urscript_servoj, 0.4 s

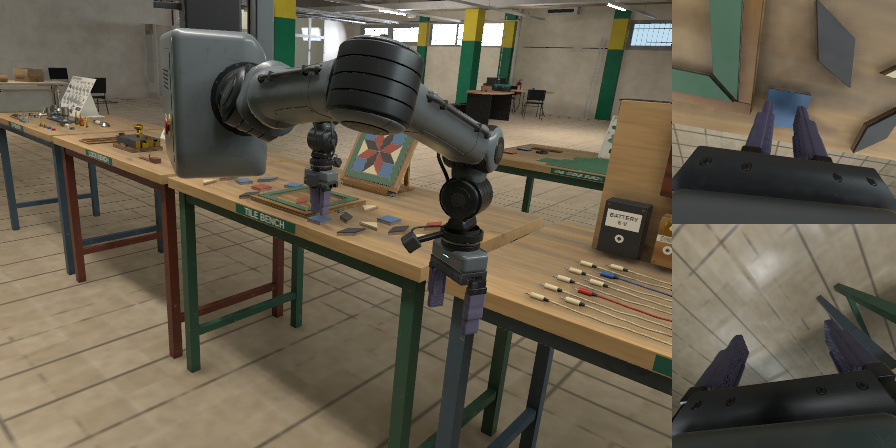R joints -24 101 8 122 -71 0 125, 333 -452 56, 0 0 -100, 0 100 0, 94. L joints 99 59 -114 129 -74 -7 5, 349 273 37, 0 0 -100, 45 -89 0, 26. Torso joints 404. Base. Camera -165 -1126 460, 36 88 -30, 93 -36 5
servoj([-0.4269, 1.7553, 0.1456, 2.1290, -1.2399, -0.0079, 2.1810]) # right
rq_move(0) # right
servoj([1.7203, 1.0364, -1.9916, 2.2601, -1.2944, -0.1225, 0.0833]) # left
rq_move(184) # left
set_torso([0.404])
set_base([0.000, 0.000, 0.0000])

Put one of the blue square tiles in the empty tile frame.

servoj([-0.4236, 1.7525, 0.1440, 2.1288, -1.2417, -0.0077, 2.1794]) # right
servoj([1.7298, 1.0128, -2.0076, 2.2608, -1.2807, -0.1224, 0.1043]) # left
rq_move(84) # left
set_base([0.000, 0.000, 0.0003])
